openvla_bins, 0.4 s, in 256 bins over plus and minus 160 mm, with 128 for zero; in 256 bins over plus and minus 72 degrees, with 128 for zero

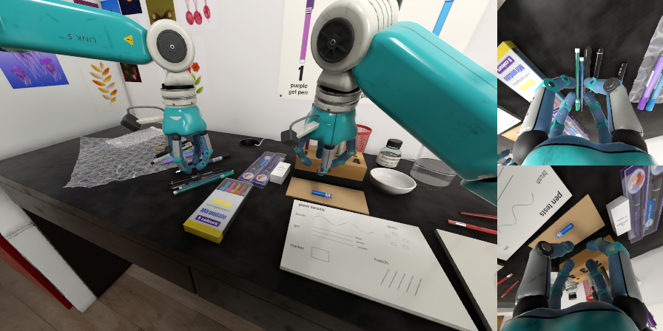R 145 -8 360, 13 67 73, 22 -74 64, 30, tips 0 -22 123, 22 0 123, 0 22 123, -22 0 123. L -126 -3 394, 0 87 49, -98 -9 15, 20, tips 0 17 123, 17 0 123, 0 -17 123, -17 0 123. Camera 253, 0 -87 -50

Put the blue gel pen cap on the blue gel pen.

130 141 127 113 171 175 60 128 128 128 128 128 128 128 128 128 128 128 128 128 128 128 128 128 128 42 128 128 128 128 128 128 128 128 128 128 128 128
